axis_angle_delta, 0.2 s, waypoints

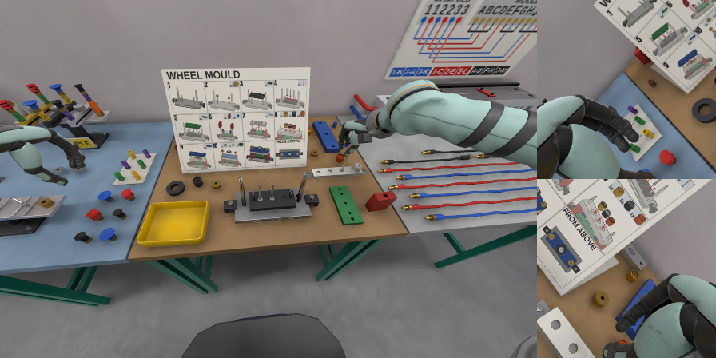R 547 -268 971, 2 1 -100, 98 17 2, 6, tips 12 26 104, 13 53 106, 5 37 62. L 436 331 1054, 0 0 -100, -100 0 0, 30, tips 13 -18 105, 20 -60 105, 6 -61 106. Base. Head -6 39. Camera 178 -9 1303, 64 -8 -77, -10 -99 2

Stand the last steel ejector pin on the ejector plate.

right position: 1.3 -3.0 -1.9; rotation: -0.49 0.67 -0.55 0.9; gripper: 0.6; thumb: 0.0 0.0 0.0; index: -0.1 -0.1 0.0; middle: 0.0 0.0 0.0
left position: 0.0 0.0 0.0; gripper: 3.0; thumb: 0.0 0.0 0.0; index: 0.0 0.1 0.0; middle: 0.0 0.0 0.0
base: 0.0 0.0 0.0
head: 0.1 0.0
